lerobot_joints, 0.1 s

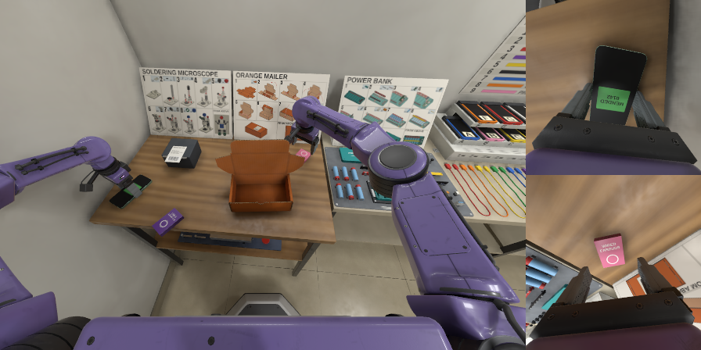R joints 95 8 62 39 -55 -84 93, 713 -174 895, 22 -15 -96, 62 78 2, 83. L joints 115 58 31 70 -42 -73 -9, 530 520 834, -1 0 -100, 46 89 0, 71. Torso joints 728. Base. Head 0 52. Camera 126 0 1437, 62 0 -78, 0 -100 0
{"right_j1.pos": 95.3, "right_j2.pos": 8.5, "right_j3.pos": 61.8, "right_j4.pos": 38.7, "right_j5.pos": -55.0, "right_j6.pos": -83.6, "right_j7.pos": 92.9, "right_grip.pos": 88, "left_j1.pos": 114.9, "left_j2.pos": 57.8, "left_j3.pos": 31.2, "left_j4.pos": 70.0, "left_j5.pos": -41.9, "left_j6.pos": -72.8, "left_j7.pos": -9.0, "left_grip.pos": 76, "t1.pos": 727.7, "forward.pos": 0.0, "left.pos": 0.0, "turn_left.pos": 0.0, "pan.pos": 0.0, "tilt.pos": 51.6}

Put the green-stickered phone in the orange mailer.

{"right_j1.pos": 95.5, "right_j2.pos": 8.8, "right_j3.pos": 61.8, "right_j4.pos": 39.2, "right_j5.pos": -55.0, "right_j6.pos": -83.5, "right_j7.pos": 93.1, "right_grip.pos": 88, "left_j1.pos": 118.6, "left_j2.pos": 58.6, "left_j3.pos": 30.4, "left_j4.pos": 71.6, "left_j5.pos": -41.8, "left_j6.pos": -75.5, "left_j7.pos": -7.4, "left_grip.pos": 62, "t1.pos": 727.8, "forward.pos": -0.2, "left.pos": 0.0, "turn_left.pos": 0.0, "pan.pos": 0.1, "tilt.pos": 51.6}
